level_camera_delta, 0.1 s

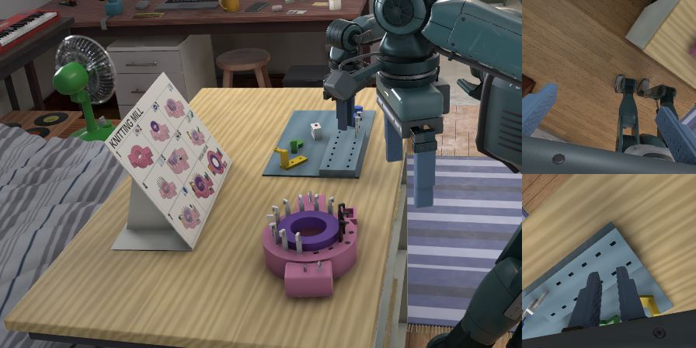R 131 671 1512, -3 100 0, -61 -2 -79, 18. L 139 413 766, 0 100 0, -11 0 99, 110. Base. Camera 800, -5 46 89, 100 10 0

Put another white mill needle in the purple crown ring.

R516502552501482500500 L500500500 B500500500
